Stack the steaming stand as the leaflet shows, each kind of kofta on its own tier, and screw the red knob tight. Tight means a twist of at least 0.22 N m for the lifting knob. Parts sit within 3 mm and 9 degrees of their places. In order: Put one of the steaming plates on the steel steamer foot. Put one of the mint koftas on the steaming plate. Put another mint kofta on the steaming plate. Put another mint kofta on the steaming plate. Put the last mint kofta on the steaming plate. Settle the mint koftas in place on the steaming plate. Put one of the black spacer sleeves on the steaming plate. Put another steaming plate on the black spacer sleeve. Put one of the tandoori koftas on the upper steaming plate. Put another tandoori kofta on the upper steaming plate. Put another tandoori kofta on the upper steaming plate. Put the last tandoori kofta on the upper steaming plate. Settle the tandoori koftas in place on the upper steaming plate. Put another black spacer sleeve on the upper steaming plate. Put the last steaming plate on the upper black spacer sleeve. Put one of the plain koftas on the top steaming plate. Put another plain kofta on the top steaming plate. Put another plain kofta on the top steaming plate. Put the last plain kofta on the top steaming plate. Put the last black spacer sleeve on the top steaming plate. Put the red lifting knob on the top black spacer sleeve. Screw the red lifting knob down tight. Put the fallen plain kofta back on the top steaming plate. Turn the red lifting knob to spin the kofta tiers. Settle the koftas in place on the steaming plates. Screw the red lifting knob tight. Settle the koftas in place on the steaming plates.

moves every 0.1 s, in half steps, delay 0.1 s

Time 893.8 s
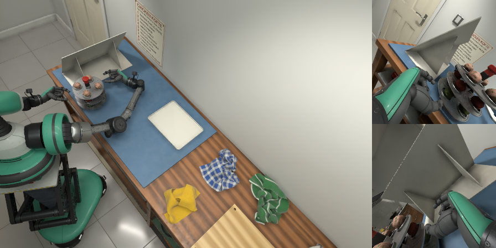C559 R412813513405503468468499595029t516516625i515577625m506543574r490540566l478539559e439811426 L358824479597526502503493400029t515483624i515422626m506457574r490459566l478461559e236805418

L507472502501508507500
L508466503503510509500
L510462504501510510500e505424531
L514462506500508508500e509426530
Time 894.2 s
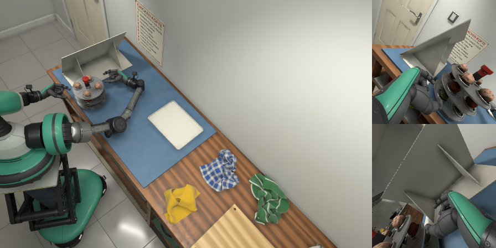C559 R412813513405503468468499595029t516516625i515577625m506543574r490540566l478539559e439811426 L359818480595531496498494400029t515483624i515422626m506457574r490459566l478461559e236796423

L520466503501506507500e515442524
L530476502e522468523
L535486502
L538496502
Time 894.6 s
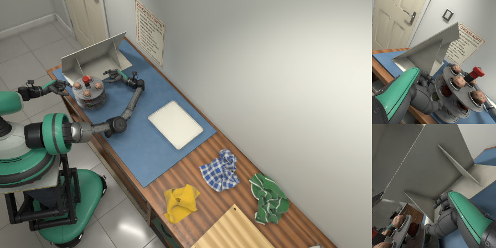C559 R412813513405503468468499595029t516516625i515577625m506543574r490540566l478539559e439811426 L364812481594534493494495400029t515483624i515422626m506457574r490459566l478461559e239784428

L538498502
L537502501
L534502501500500500500
L528500501
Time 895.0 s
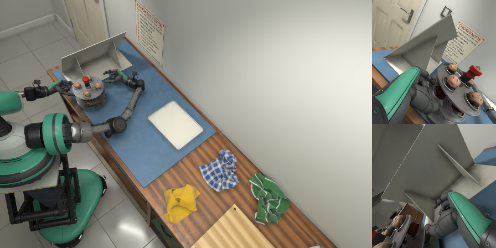C559 R412813513405503468468499595029t516516625i515577625m506543574r490540566l478539559e439811426 L371813481594534493494495400029t515483624i515422626m506457574r490459566l478461559e245786432

L523500500
L517498500
L511498500
hold
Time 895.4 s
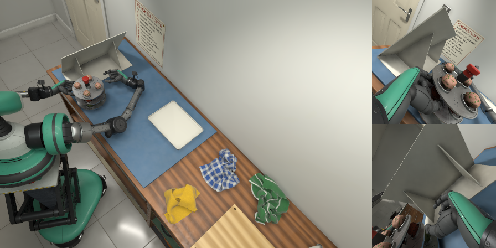C559 R412813513405503468468499595029t516516625i515577625m506543574r490540566l478539559e439811426 L376812481594534493494495400029t515483624i515422626m506457574r490459566l478461559e249787434

L501500499
hold
hold
L500500500
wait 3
L500500497
hold
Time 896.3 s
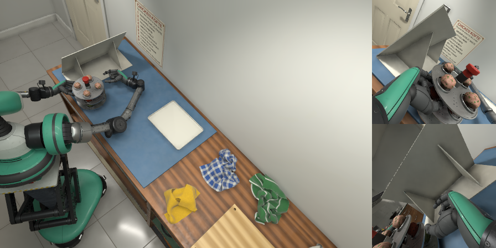C559 R412813513405503468468499595029t516516625i515577625m506543574r490540566l478539559e439811426 L376813481594534493494495400029t515483624i515422626m506457574r490459566l478461559e250787434

L500498497
L501498499
L503498497
hold
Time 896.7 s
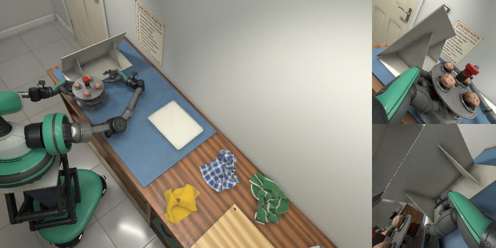C559 R412813513405503468468499595029t516516625i515577625m506543574r490540566l478539559e439811426 L376813481594534493494495400029t515483624i515422626m506457574r490459566l478461559e250787434

L500500497
L500500497
hold
L500498497
hold
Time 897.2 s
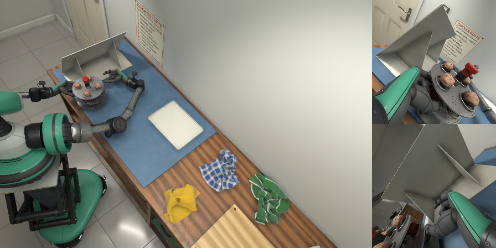C559 R412813513405503468468499595029t516516625i515577625m506543574r490540566l478539559e439811426 L377813480594534493494495400029t515483624i515422626m506457574r490459566l478461559e250788434

L497500497
hold
hold
hold
hold
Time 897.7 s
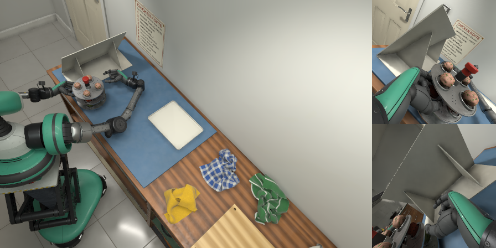C559 R412813513405503468468499595029t516516625i515577625m506543574r490540566l478539559e439811426 L376813480594534493494495400029t515483624i515422626m506457574r490459566l478461559e250788434

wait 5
L500498497
hold
hold
L499500499
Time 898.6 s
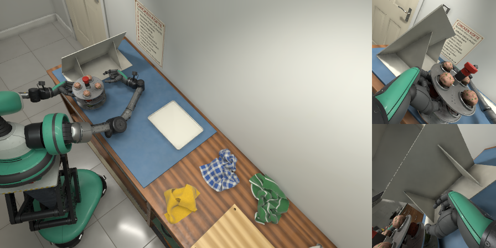C559 R412813513405503468468499595029t516516625i515577625m506543574r490540566l478539559e439811426 L376812480594534493494495400029t515483624i515422626m506457574r490459566l478461559e250788434

hold
L499500499
hold
hold
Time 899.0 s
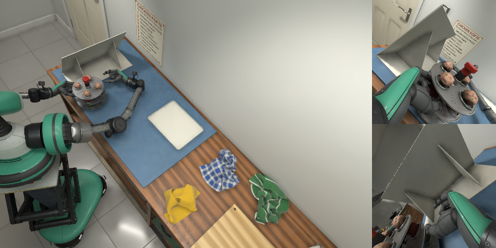C559 R412813513405503468468499595029t516516625i515577625m506543574r490540566l478539559e439811426 L376813480594534493494495400029t515483624i515422626m506457574r490459566l478461559e249788434

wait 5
L500500497
hold
L497498497
hold
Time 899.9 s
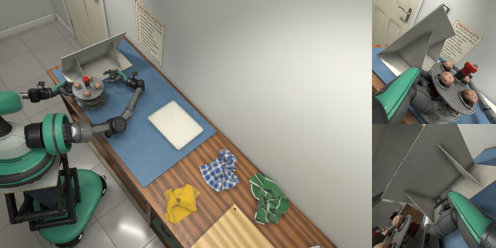C559 R412813513405503468468499595029t516516625i515577625m506543574r490540566l478539559e439811426 L376813479594534493494495400029t515483624i515422626m506457574r490459566l478461559e249788434

hold
hold
hold
hold
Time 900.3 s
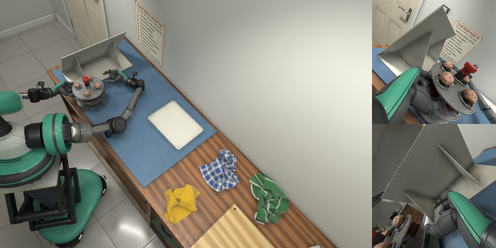C559 R412813513405503468468499595029t516516625i515577625m506543574r490540566l478539559e439811426 L376812479594534493494495400029t515483624i515422626m506457574r490459566l478461559e249788433

hold
L499500499
hold
hold
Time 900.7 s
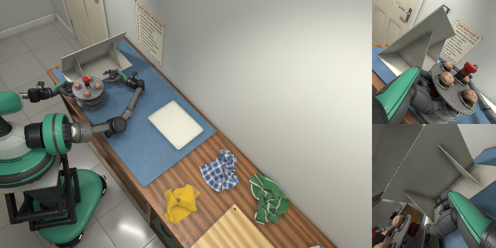C559 R412813513405503468468499595029t516516625i515577625m506543574r490540566l478539559e439811426 L376812479594534493494495400029t515483624i515422626m506457574r490459566l478461559e249788433

hold
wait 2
L499500501
L498500504
L498500504501498499500e500500500
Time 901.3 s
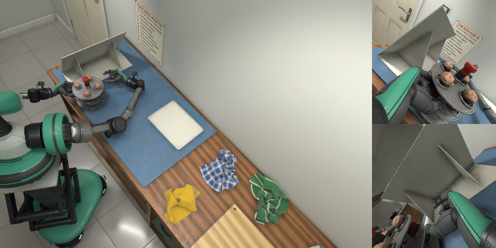C559 R412813513405503468468499595029t516516625i515577625m506543574r490540566l478539559e439811426 L376813479594534493494495400029t515483624i515422626m506457574r490459566l478461559e249788433

L499498501501494499500
L497498500502492496500
L497500500502490496500
L499502499503488494500
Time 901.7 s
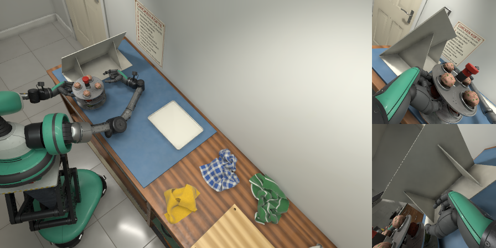C559 R412813513405503468468499595029t516516625i515577625m506543574r490540566l478539559e439811426 L375812480594533496497496400029t515483624i515422626m506457574r490459566l478461559e249789433

L500500497506486494500e507554485
L500500497507482493500e512570478
L500500497507478493500
L502500496507474493500
